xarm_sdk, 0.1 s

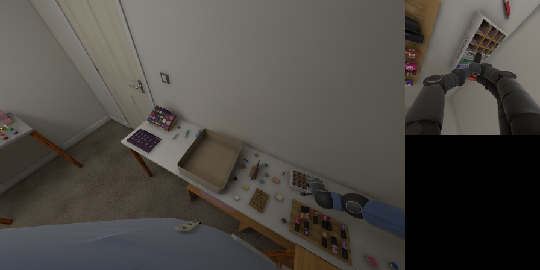R 620 -537 124, 57 -36 -74, 81 38 44, 2, tips 0 -14 175, 15 2 173, -15 19 178. Base. Camera 128 15 967, 61 22 -76, 33 -95 -1
arm.set_servo_cartesian([619.5, -537.0, 124.0, 149.1, 30.4, 98.0])
arm.set_gripper_position(11)
arm.move_thumb(0.0, -14.2, 175.4)
arm.move_index(15.2, 1.9, 172.5)
arm.move_middle(-15.2, 18.7, 178.3)
base.move(0.0, 0.0, 0.0)

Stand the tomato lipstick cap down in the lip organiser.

arm.set_servo_cartesian([661.5, -534.1, 126.5, 164.0, 38.1, 118.1])
arm.set_gripper_position(0)
arm.move_thumb(0.0, -1.7, 170.4)
arm.move_index(15.2, 3.0, 173.5)
arm.move_middle(-15.2, -0.3, 171.3)
